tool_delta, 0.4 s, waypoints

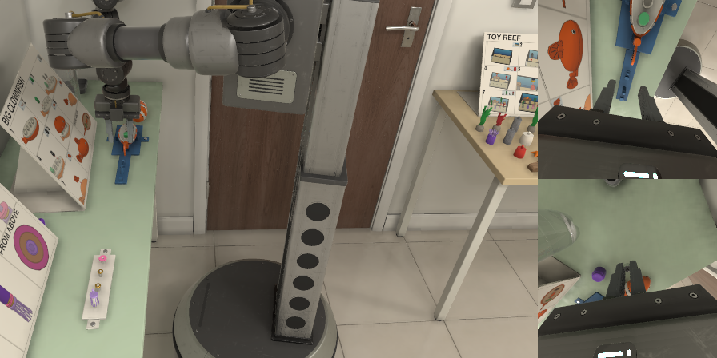R -440 815 1542, -1 100 0, 37 0 93, 10. L -330 795 1197, 0 100 0, 99 0 12, 40. Base. Camera 892, 6 60 80, 100 -9 0

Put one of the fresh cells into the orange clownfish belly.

R414419496500500558490 L500500500 B500500500
